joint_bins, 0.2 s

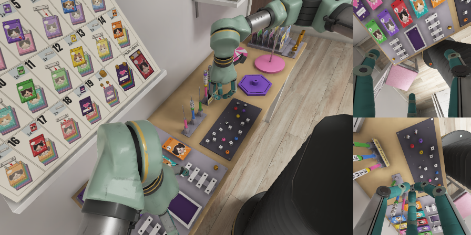R joints 90 34 -90 99 -125 109 78, 511 -160 162, 0 0 -100, -65 76 0, 11, tips 0 -14 146, 12 7 146, -11 6 146. L joints 108 55 -96 118 -114 114 -65, 421 270 257, 0 0 -100, 0 -100 0, 142, tips 0 82 147, 71 -41 147, -71 -41 147. Torso joints 344. Camera 282 303 699, 45 -42 -79, -79 -59 -14

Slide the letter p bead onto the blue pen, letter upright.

136 105 127 90 132 134 120 0 128 128 128 128 128 128 128 128 128 128 128 128 128 128 128 128 255 128 128 128 128 128 128 128 128 128 128
